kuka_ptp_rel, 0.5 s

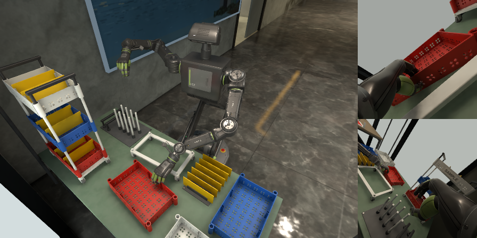R joints 83 129 -63 118 139 -57 -39, 279 -450 401, 35 17 -92, 83 39 39, 34, tips 15 22 124, 23 71 125, 6 72 125, -10 40 66, -21 39 60. L joints 61 15 -87 62 9 -36 73, 664 24 31, 35 -8 -93, -91 22 -36, 8, tips 15 -37 124, 24 -66 125, 7 -54 126, -10 -41 66, -21 -39 59. Torso joints 287. Base. Camera 1128 451 1002, -66 -39 -64, -50 87 -2

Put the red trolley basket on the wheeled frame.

R: GRIP(34.4)
L: PTP_REL {A1 1.15, A2 1.09, A3 0.37, A4 2.55, A5 1.55, A6 -1.44, A7 -0.95}
L: GRIP(0.0)
L: SET_thumb({thumb_x 8.4, thumb_y -47.6, thumb_z -36.0})
L: SET_index({index_x -4.0, index_y 27.7, index_z -11.6})
L: SET_middle({middle_x -3.4, middle_y 24.6, middle_z -19.9})
L: SET_ring({ring_x 0.0, ring_y 0.0, ring_z -3.5})
L: SET_little({little_x 0.7, little_y -1.4, little_z -3.3})
